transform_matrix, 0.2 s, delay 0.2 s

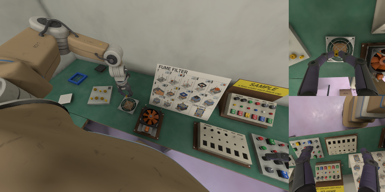R 271 -364 312, 0 0 -100, 0 100 0, 126, tips 0 -74 146, 0 74 147. L 358 321 107, 7 2 -100, 16 -99 -1, 8, tips 0 11 146, 0 -13 146. Base. Head 28 55. Camera 80 34 646, 50 27 -82, 47 -88 0
right matrix: -1.000 0.000 0.000 0.271 0.000 1.000 0.002 -0.364 0.000 0.002 -1.000 0.312; gripper: 0.126; thumb: 0.000 -0.074 0.146; index: 0.000 0.074 0.147
left matrix: 0.985 0.156 0.072 0.358 0.155 -0.988 0.018 0.321 0.074 -0.007 -0.997 0.107; gripper: 0.008; thumb: 0.000 0.011 0.146; index: 0.000 -0.013 0.146
base: 0.000 0.000 0.000
head: 0.490 0.960

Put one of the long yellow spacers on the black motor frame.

right matrix: -1.000 -0.001 0.001 0.271 -0.001 1.000 0.004 -0.364 -0.001 0.004 -1.000 0.312
left matrix: 0.993 -0.098 0.071 0.370 -0.098 -0.995 -0.003 0.196 0.071 -0.004 -0.997 0.128; gripper: 0.000; thumb: 0.000 0.001 0.142; index: 0.000 0.002 0.140
